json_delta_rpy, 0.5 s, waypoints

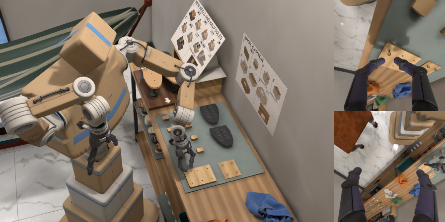R 279 -240 500, 0 0 -100, 0 100 0, 126, tips 0 -74 146, 0 74 147. L 422 166 69, 31 -6 -95, 20 98 0, 20, tips 0 19 146, 0 -18 147. Base. Camera 897 -883 1619, -35 61 -72, 86 51 1

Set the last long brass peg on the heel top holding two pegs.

{"right": {"position": {"x": 0.1, "y": -0.1, "z": -0.1}, "thumb": {"thumb_x": 0.0, "thumb_y": 0.1, "thumb_z": 0.0}, "index": {"index_x": 0.0, "index_y": -0.1, "index_z": 0.0}}, "left": {"position": {"x": -0.3, "y": 1.5, "z": -23.2}, "thumb": {"thumb_x": 0.0, "thumb_y": 0.4, "thumb_z": 0.0}, "index": {"index_x": 0.0, "index_y": -0.1, "index_z": 0.0}}}
